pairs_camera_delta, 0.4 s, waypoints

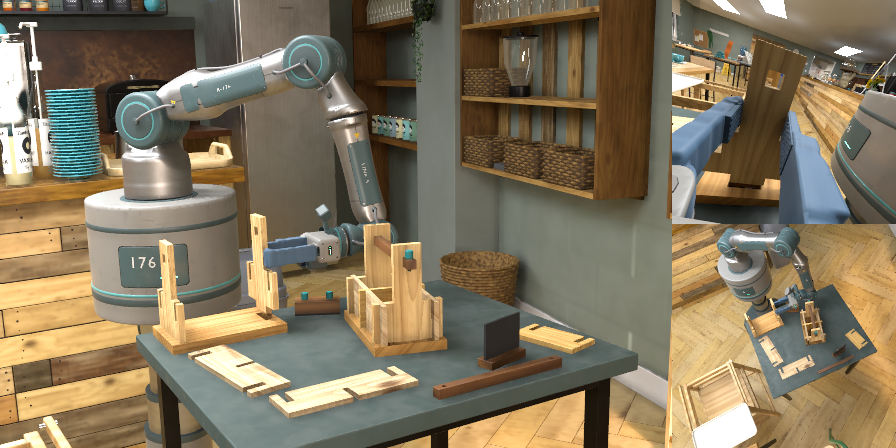R -149 55 1524, -93 11 -36, -38 -16 91, 49. Base. Camera 481, -3 -98 -19

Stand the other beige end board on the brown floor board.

position x=+0 y=+4 z=+0 rotation rx=+0.1 ry=+0.1 rz=-0.2 grip=-11 | base forward=+0 left=+0 turn_left=+0.0
